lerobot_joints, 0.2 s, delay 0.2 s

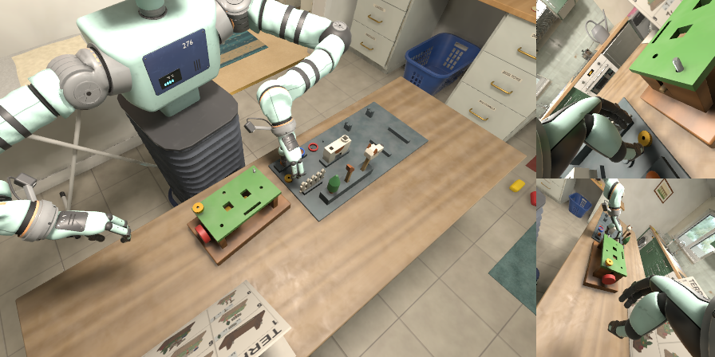R joints 7 88 19 110 138 -88 -4, 407 -378 187, 0 1 -100, 61 79 1, 32, tips 13 17 105, 20 62 105, 5 62 106. L joints 79 48 -72 119 73 -96 110, 481 56 62, 0 0 -100, -98 18 0, 35, tips 13 -16 104, 20 -63 106, 6 -63 106. Torso joints 230. Base. Camera 767 -285 699, -40 37 -84, 69 73 -1
{"right_j1.pos": 6.6, "right_j2.pos": 88.0, "right_j3.pos": 18.8, "right_j4.pos": 110.4, "right_j5.pos": 138.3, "right_j6.pos": -88.1, "right_j7.pos": -3.9, "right_grip.pos": 40, "right_thumb_x.pos": 12.6, "right_thumb_y.pos": 17.0, "right_thumb_z.pos": 104.6, "right_index_x.pos": 20.2, "right_index_y.pos": 61.9, "right_index_z.pos": 105.2, "right_middle_x.pos": 5.2, "right_middle_y.pos": 61.5, "right_middle_z.pos": 105.6, "left_j1.pos": 79.3, "left_j2.pos": 47.5, "left_j3.pos": -72.2, "left_j4.pos": 118.6, "left_j5.pos": 72.9, "left_j6.pos": -95.9, "left_j7.pos": 109.9, "left_grip.pos": 43, "left_thumb_x.pos": 12.9, "left_thumb_y.pos": -15.8, "left_thumb_z.pos": 104.3, "left_index_x.pos": 19.6, "left_index_y.pos": -63.4, "left_index_z.pos": 105.8, "left_middle_x.pos": 5.5, "left_middle_y.pos": -63.2, "left_middle_z.pos": 105.7, "t1.pos": 230.1, "forward.pos": 0.0, "left.pos": 0.0, "turn_left.pos": 0.0}

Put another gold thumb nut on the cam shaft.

{"right_j1.pos": 6.5, "right_j2.pos": 88.0, "right_j3.pos": 18.9, "right_j4.pos": 110.4, "right_j5.pos": 138.3, "right_j6.pos": -88.1, "right_j7.pos": -3.9, "right_grip.pos": 40, "right_thumb_x.pos": 12.5, "right_thumb_y.pos": 16.4, "right_thumb_z.pos": 104.4, "right_index_x.pos": 20.7, "right_index_y.pos": 61.7, "right_index_z.pos": 105.6, "right_middle_x.pos": 5.2, "right_middle_y.pos": 61.5, "right_middle_z.pos": 105.7, "left_j1.pos": 75.4, "left_j2.pos": 45.9, "left_j3.pos": -73.8, "left_j4.pos": 116.8, "left_j5.pos": 66.7, "left_j6.pos": -93.5, "left_j7.pos": 109.2, "left_grip.pos": 44, "left_thumb_x.pos": 13.1, "left_thumb_y.pos": -16.4, "left_thumb_z.pos": 104.3, "left_index_x.pos": 19.6, "left_index_y.pos": -63.4, "left_index_z.pos": 105.8, "left_middle_x.pos": 5.5, "left_middle_y.pos": -62.9, "left_middle_z.pos": 105.7, "t1.pos": 230.0, "forward.pos": 0.1, "left.pos": 0.0, "turn_left.pos": 0.0}
